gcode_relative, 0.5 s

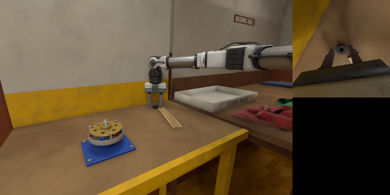R 866 214 21, 1 0 -100, -27 -96 0, 47. Base. Camera 137 385 265, 95 -16 -26, -17 -99 0

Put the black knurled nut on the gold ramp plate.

G91 G1 X0.1 Y-0.4 Z-1.3 A-0.2 B0.4 C0.0 S27.1
